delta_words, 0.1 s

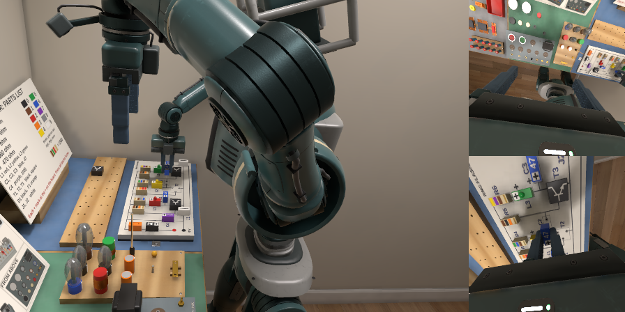R -156 640 1100, -1 100 0, 99 1 15, 15. L -139 222 519, 0 100 0, -13 0 99, 110. Base. Camera 724, 6 45 89, 99 -13 0

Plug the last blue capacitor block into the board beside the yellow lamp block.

R right 2 down 19 away 1 cw 1 close 15 L right 0 B500500500
